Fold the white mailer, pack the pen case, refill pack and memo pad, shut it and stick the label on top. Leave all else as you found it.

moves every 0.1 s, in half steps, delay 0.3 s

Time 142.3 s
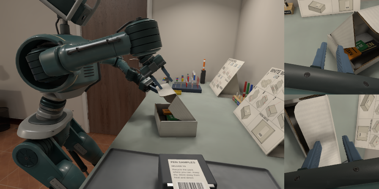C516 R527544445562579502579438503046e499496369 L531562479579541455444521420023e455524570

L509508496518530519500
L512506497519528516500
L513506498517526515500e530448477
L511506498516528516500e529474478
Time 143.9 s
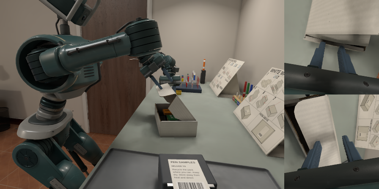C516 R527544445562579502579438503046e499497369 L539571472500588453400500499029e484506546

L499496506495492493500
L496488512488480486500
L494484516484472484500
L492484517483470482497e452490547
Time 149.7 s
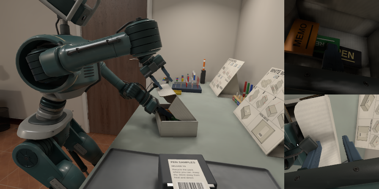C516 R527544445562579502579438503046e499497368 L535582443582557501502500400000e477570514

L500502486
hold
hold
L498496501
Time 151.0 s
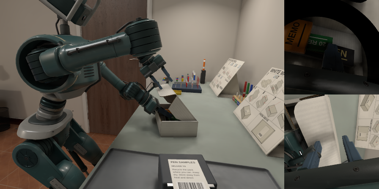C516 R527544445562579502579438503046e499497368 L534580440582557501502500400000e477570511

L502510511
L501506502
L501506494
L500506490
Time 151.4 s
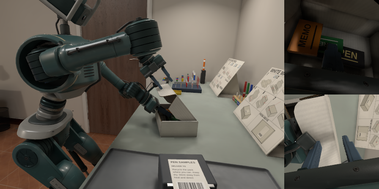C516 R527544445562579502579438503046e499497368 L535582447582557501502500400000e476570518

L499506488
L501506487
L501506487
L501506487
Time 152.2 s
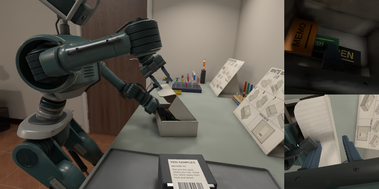C516 R527544445562579502579438503046e499497369 L535582443582557501502500400000e477570513

hold
L501506497
hold
hold
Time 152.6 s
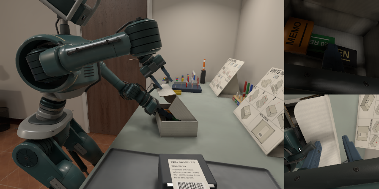C516 R527544445562579502579438503046e499497369 L535582440582557501502500400000e477570511

L503500522
L505496543
L507502539
L509512520
L507512507
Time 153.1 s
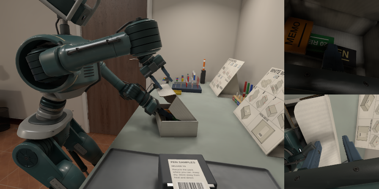C516 R527544445562579502579438503046e499497368 L535582443582557502502500400000e477570515

hold
L499510496
L500510490e506496491
L501510487
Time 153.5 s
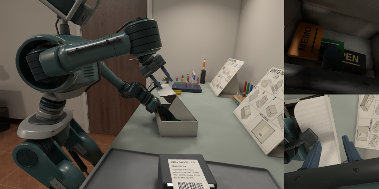C516 R527544445562579502579438503046e499497368 L536582447583556501502499400000e476570517

L501510487
L498510487
L500510486
L501512487
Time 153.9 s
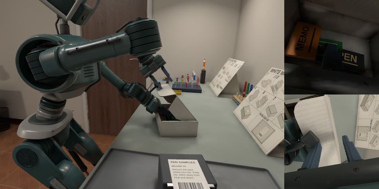C516 R527544445562579502579438503046e499496369 L537582445583556501502499400000e477569515

L501512487
L499510488
L499510488
hold
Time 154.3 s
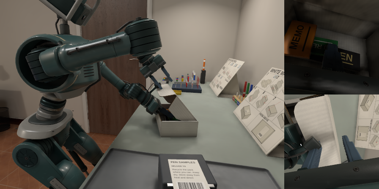C516 R527544445562579502579438503046e499496369 L537582443583556501502499400000e477570513

hold
hold
R503502501499502513500
R501502502501502526500
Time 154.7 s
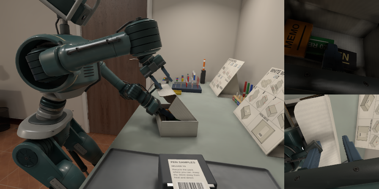C516 R527544445562579502579438503046e499496369 L537582441583556501502499400000e477570511

R501502502500502532500 L499504498
R503498501500502532500 L499496498502502503510
R503494501500502532500 L499494496512510507508
R503494501500500529500 L499494491520516511514
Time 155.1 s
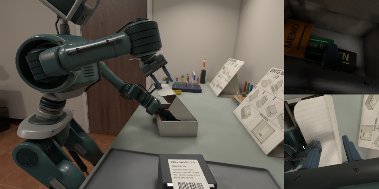C516 R527544445552586502586448502046e500497369 L537582441583556501502499400000e478570511

R502496499500500517500 L498496489523520513500
L499498491525520512511
L502502492522516511500
L502506492517512508500
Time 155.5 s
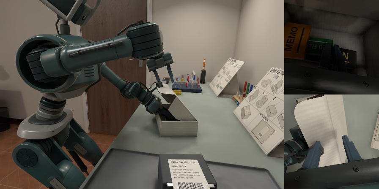C516 R528543445532595501595468502046e500498370 L536581439579561501494509401012e481567510

L499508496508508504500
L500510500
L501510502
L500510500
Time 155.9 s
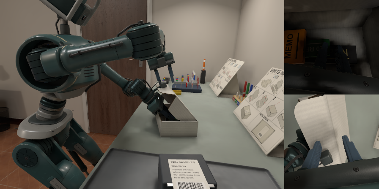C516 R528543445531595501595469502046e500498370 L536582438575566501482523404018e483564509

Le504496502
L500508500501500502500
hold
hold
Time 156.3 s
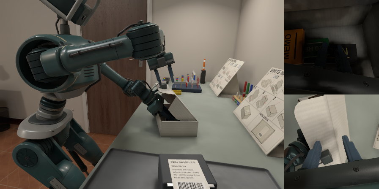C516 R527543445531595501595469502046e500498370 L536583438575566501481523404019e483564509

hold
hold
R503502501
hold
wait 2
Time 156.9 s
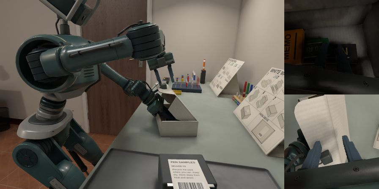C516 R528543445531595501595469501046e500499370 L536583438575566501481523405019e483564509

L499508496
L499508488
L500508486
L498508487
L499508488
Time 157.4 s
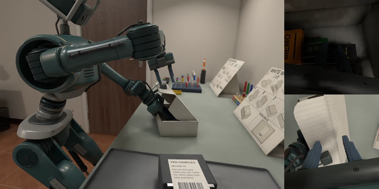C516 R528543445531595501595469501046e500499370 L536583437575566501481523405019e484564508

L501506487
L500506483
L500506486
hold
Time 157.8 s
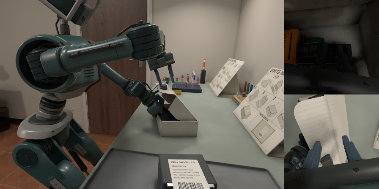C516 R528543445531595501595469502046e500499370 L536583434575566501481523405019e484564505

hold
hold
L500498500498498497500
L497488502495496493493
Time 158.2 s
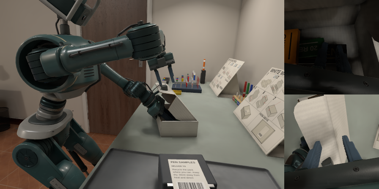C516 R528543445531595501595469502046e500499370 L536583432575566501481523405019e484564503

L486476515487490487500
L475470527478484481491
L469470533474482476500
L466470538476482475495
L461466546478486471500
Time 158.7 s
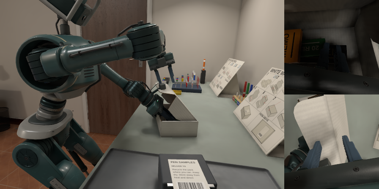C516 R528543445531595501595469501046e500499370 L534580434579561501487518402008e482566506

L461462556483490468500e481506557
L463462566492496464500
L466464571498498462500
L474470569500498461500
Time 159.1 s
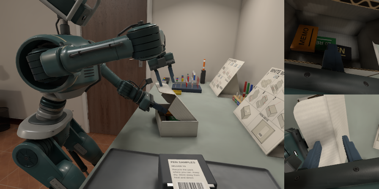C516 R528543445531595501595469501046e500499370 L526573443590544501500502400000e477569516

L484474565500498461510e476482572
L493482571502500467507e472472580
L499486580502502474509e464464590
L510490578505506487500e462450594
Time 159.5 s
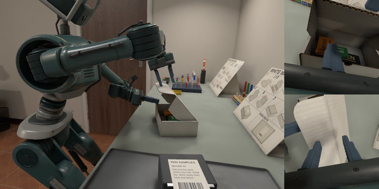C516 R528543445531595501595469502046e500499370 L520565457598518501501499400000e471567532

R500500500 L520494564509514499504e466436589
L530496545513522508500
L535498527516526516504
L537498518518530519500
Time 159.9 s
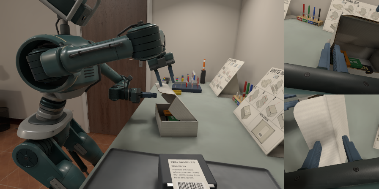C516 R528543445531595501595469502046e500499370 L521562473600503498498502400012e464556552

L535498515518530519500
L526500509517530518500
L516504501517530518503
L511506498520532518500
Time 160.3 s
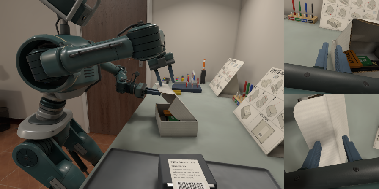C516 R528543445531595501595469502046e500499370 L527562479597514482480511403016e460545562

L511504495520532518500
L511504495518530519500
L509504496518530519503
L511504498517530518500
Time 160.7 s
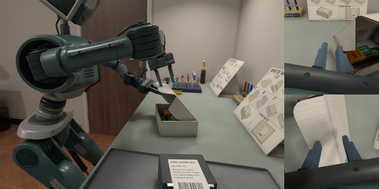C516 R528543445531595501595469501046e500499370 L532563480587532462454521413019e455530569

L511504498517530518500e519436496
L511506495518530519500
L512504497518530519503
R499502498500500493500 L512504497517528518500e534428475
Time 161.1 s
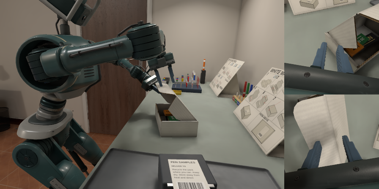C516 R528543445531595501595469501046e500499370 L534563479571548449434523429022e458519569

R497504499500500483500 L512502499516526516500e529452475
R497506499500500478500e495490493 L511504498519526516500e530476477
R500506500500500478500 L511504495519528516500
R500506500500500476500 L508510490518530519500
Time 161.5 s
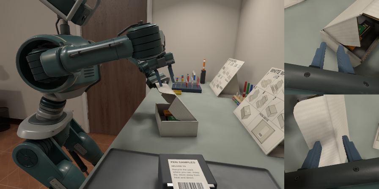C516 R528543445535594501594465501046e500498370 L537564478553563443418521447025e464505565

R500508500500500476500 L507514485518532519503
R500510500500500476500 L506516481518532519500
R502510499500500478500 L506518481517530518500
R500506500501500484500 L508518483517530518500
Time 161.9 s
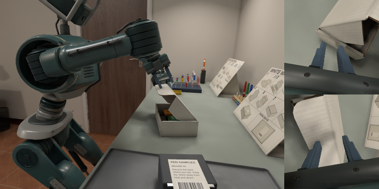C516 R527544445550586501586450501046e500497369 L539566477531577444406515468025e472504559

R500502500500500493500 L506516484517530518500
L504510488512522514500
hold
hold
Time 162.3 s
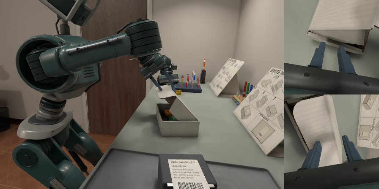C516 R527546445562579501579438501046e500497369 L540569474508586450400504492028e483506548

hold
L507518493502500499500e506500491
L511532488e515504480
L507534485e513512484
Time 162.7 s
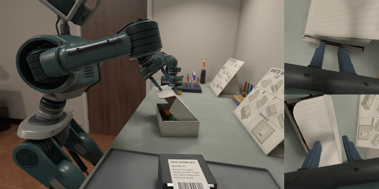C516 R527546445562579501579438501046e500497369 L540570472500588452400500499028e485506546

L503526491e507516493
L498520494e505508494
L499520496
hold
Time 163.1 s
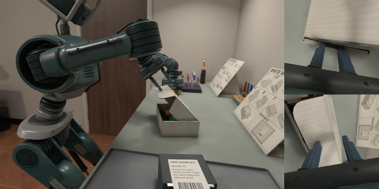C516 R527546445562579501579438501046e500497369 L542574470501588453400501499028e487508543

hold
R505512507
R506522515
R506528520
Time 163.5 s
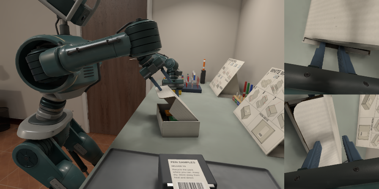C516 R527546445562579501579438501046e500497369 L542574470501588453400501499028e487507543

R506526520
R505526518
R505528518502500499496
R509530516
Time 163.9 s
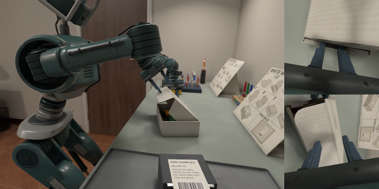C516 R527550448562579501579438502046e501499373 L542574470501588453400501499028e487507543

R511530512
R508532509e504512509
R506532505502500499496e503510508
R507532503
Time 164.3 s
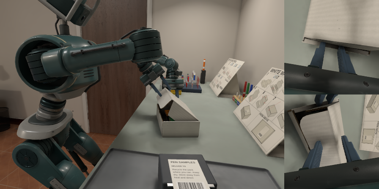C516 R527556451562579501579438502043e502503376 L542574470501588453400501499028e487507543

R508532502
R506530498
R501532497
R496532498500500500496
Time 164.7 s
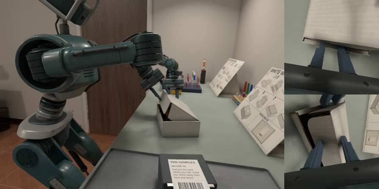C516 R527561452562579501579438501040e503505377 L542574470501588452400501499028e487507543

R494532499
R499522498
hold
hold
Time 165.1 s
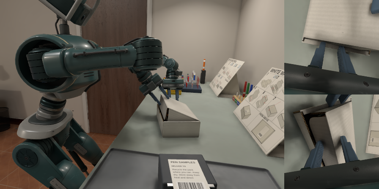C516 R526567452562578502578438501038e503508378 L542574470501588452400501499028e487507543

R506504498498502501496
R506504498498502501509
hold
hold
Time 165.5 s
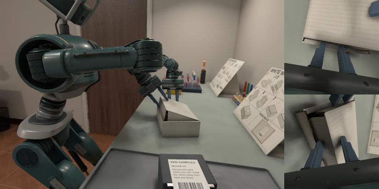C516 R525568452562579501579438501037e503509378 L542574470501588452400501499028e487507543

hold
hold
R503502501500500500500 L503502501500500500500
hold
hold
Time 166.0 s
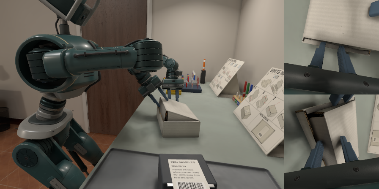C516 R525568452562579501579438501038e503509378 L542574470501588452400501499028e487507543

hold
hold
R494502495500500514505
R485504493500502529510 L500500500
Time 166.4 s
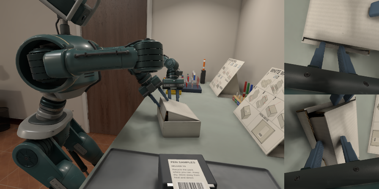C516 R525568452561579501579439501038e503509378 L543574470501588452400501499028e487507543

R480504492499502534500 L505480507
R480504492501502533500 L511456512503502501506
R482510488500500532500 L521428513512502499500
R484518484500500529500 L527416508520502501500e511442463
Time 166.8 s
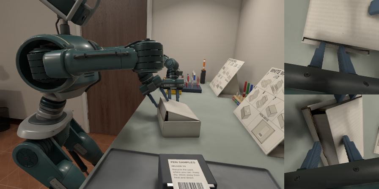C516 R523568451548588500588452501048e503509376 L543573471501588452400500499028e487507543

R488524482500500524500 L519442504517500500500e509456470
R491530480500502522500 L507478500507500500500e502484489
R494532480500502514500
R496532481500500510500
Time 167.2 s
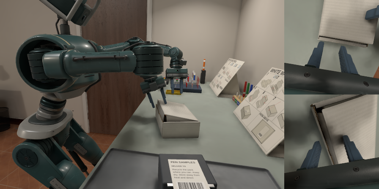C516 R520571448529596500596471501048e503512372 L547558473501592462400501500034e488498539

R497520488
R499502496498500501503 L500500500
R500460500
R501424502
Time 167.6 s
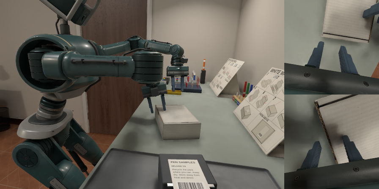C516 R519576444521598500598479501048e502516369 L547558473500593462400500500034e488498538

R500438500
hold
R500498500
hold
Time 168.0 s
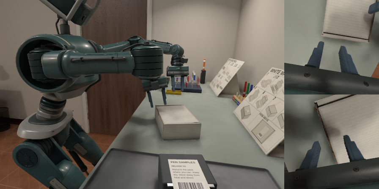C516 R519566444521598500598479501051e502510369 L547558473501592462400501500034e488498538

hold
hold
R503476462509514503500e486488451
R504454425518526505500e470482407
R503450408521530505500
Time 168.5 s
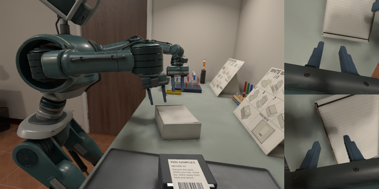C516 R519565444521598500598479501051e502510369 L547558473500592462400500500034e488498538

R503464408519532506500
R506480409519532506500
R504494407519532506500
R503502408518532509500
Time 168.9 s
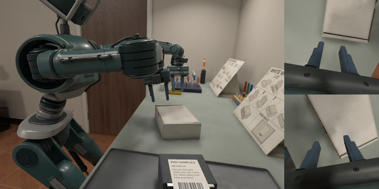C516 R519556427518598509596484478051e494508348 L547558473500592462400501500034e488498538

R503502406518532509500
R503500408517532510500
R503500406518532512500
R503500406518532512500e421506445
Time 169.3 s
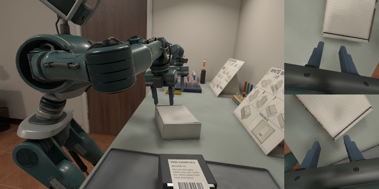C516 R521556407516597519589495454051e480512329 L547558473500592462400500500034e488498538

R503502408518530512500e425504454
R503500406517530515500e432504464
R503502406517530515500e436504471
R503502406516530516500
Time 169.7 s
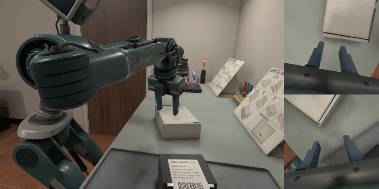C516 R521556387513595528575509435051e463514317 L547558473500592462400500500034e488498538

R503500406516530516500
R503500406516530516500
R503500406516530516500
R502500404515530519500
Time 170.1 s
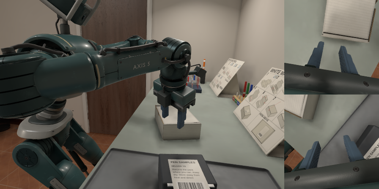C516 R522556367509592538557526422051e451515312 L547558473500592462400500500034e488498538

R502500404514528520500
R502502407515528521500
R502502407515528521500
R503504406514528520500
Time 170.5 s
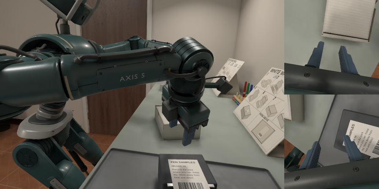C516 R523556346506588547535542416051e445516310 L547558473500592462400500500034e488498538

R503508406512528521500
R503520416511524519500
R501530431510518518500
R500524461505510511500
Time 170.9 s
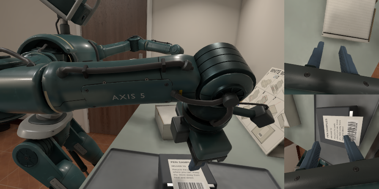C516 R524556326503583555509555417051e448517311 L547558473501592462400501500034e488498538

R501510487
hold
hold
R504528524500500500497e491500497
